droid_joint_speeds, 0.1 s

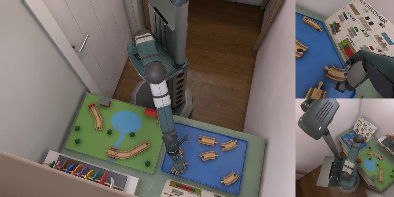R joints -73 56 92 -4 1, 226 611 836, -2 -1 -100, 30 95 -1, 40, tips 15 9 124, 15 84 125, 6 43 74. Torso joints 682. Base. Camera 366 778 2308, -12 -38 -92, -86 51 -9

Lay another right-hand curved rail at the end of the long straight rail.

[-0.01, 0.09, -0.07, -0.02, 0.01, 0.58, 0.000, 0.000, 0.000, 0.000, 0.000, 0.000, 0.000, 0.000, 0.000, 0.000, 0.000, 0.000, 0.00]
